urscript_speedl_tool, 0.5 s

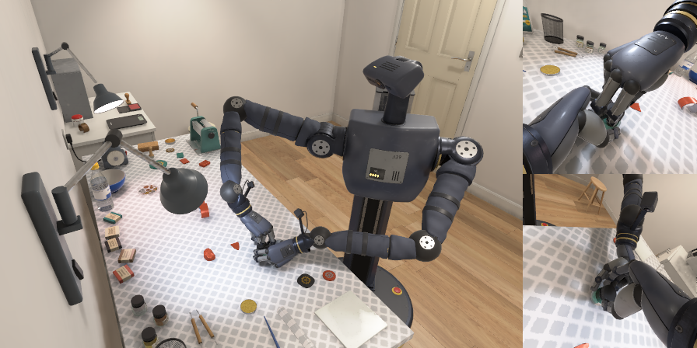R 0 830 904, 0 100 1, 89 0 -46, 26, tips 12 27 124, 25 65 125, 8 70 125, -10 43 56, -22 42 51. L 1 861 900, -56 58 59, 72 -1 69, 32, tips 15 -23 124, 24 -69 126, 7 -72 126, -10 -43 56, -22 -42 51. Camera 883, 0 52 86, 100 0 0

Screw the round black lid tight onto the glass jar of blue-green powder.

speedl(in_tool([0.001, -0.001, 0.001, -0.01, 0.00, 0.33]), a=5) # right
rq_move(228) # right
set_thumb([0.006, 0.001, -0.001]) # right
set_index([0.000, 0.000, 0.000]) # right
set_middle([-0.001, -0.002, -0.001]) # right
set_ring([0.000, 0.000, 0.000]) # right
set_little([0.000, 0.000, 0.000]) # right
speedl(in_tool([0.001, 0.000, 0.001, 0.00, 0.00, 0.00]), a=5) # left
rq_move(209) # left
set_thumb([0.002, 0.002, 0.001]) # left
set_index([0.000, 0.000, 0.000]) # left
set_middle([-0.001, 0.003, -0.001]) # left
set_ring([0.000, 0.000, 0.000]) # left
set_little([0.000, 0.000, 0.000]) # left
